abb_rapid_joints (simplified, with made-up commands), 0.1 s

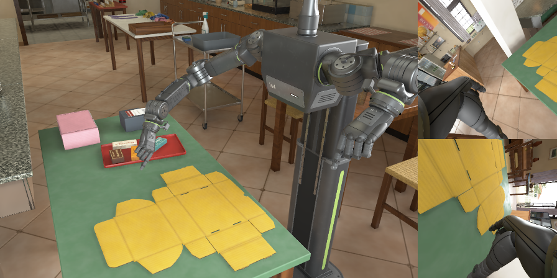R joints 42 52 -61 90 65 -37 -67, 578 -256 113, 58 -25 -78, 14 97 -20, 61, tips 13 -11 103, 13 89 104, 5 37 62, -8 34 56, -18 33 50. L joints 54 129 -52 126 110 -47 4, 329 464 412, 0 0 -100, -100 0 0, 61, tips 13 11 103, 13 -89 104, 5 -37 62, -8 -33 55, -18 -33 50. Torso joints 812. Base. Camera 901 884 796, -43 -78 -46, -88 48 0
T_ROB_R: MoveAbsJ [42.0,52.5,-60.9,89.8,65.4,-36.9,-66.7], v10, fine, tool0;
T_ROB_R: g_MoveTo 60.9;
T_ROB_R: Set_thumb [12.7,-10.6,103.2];
T_ROB_R: Set_index [13.1,88.9,103.9];
T_ROB_R: Set_middle [5.2,36.8,62.3];
T_ROB_R: Set_ring [-8.4,33.6,55.5];
T_ROB_R: Set_little [-17.9,32.9,50.0];
T_ROB_L: MoveAbsJ [54.1,129.0,-52.1,125.5,110.3,-47.2,3.6], v10, fine, tool0;
T_ROB_L: g_MoveTo 60.9;
T_ROB_L: Set_thumb [12.7,10.6,103.2];
T_ROB_L: Set_index [13.1,-88.9,103.9];
T_ROB_L: Set_middle [5.2,-36.8,62.3];
T_ROB_L: Set_ring [-8.5,-33.3,55.4];
T_ROB_L: Set_little [-17.7,-32.7,50.1];
Set_torso [811.7];
Set_base [0.0,0.0,0.0];

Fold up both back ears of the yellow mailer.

T_ROB_R: MoveAbsJ [42.5,49.2,-57.6,85.2,83.8,-47.5,-64.6], v200, fine, tool0;
T_ROB_R: g_MoveTo 60.7;
T_ROB_R: Set_thumb [12.5,-10.3,103.3];
T_ROB_R: Set_index [13.1,89.0,104.1];
T_ROB_R: Set_middle [5.3,36.6,62.6];
T_ROB_R: Set_ring [-8.8,33.7,56.0];
T_ROB_R: Set_little [-17.2,33.0,50.5];
T_ROB_L: MoveAbsJ [54.2,129.2,-52.2,125.6,110.4,-47.2,3.5], v10, fine, tool0;
T_ROB_L: g_MoveTo 61.1;
T_ROB_L: Set_thumb [12.6,10.3,103.3];
T_ROB_L: Set_index [13.4,-89.1,104.2];
T_ROB_L: Set_middle [5.4,-36.3,62.8];
T_ROB_L: Set_ring [-8.5,-33.4,55.3];
T_ROB_L: Set_little [-17.3,-32.4,50.6];
Set_base [0.0,-0.1,0.0];
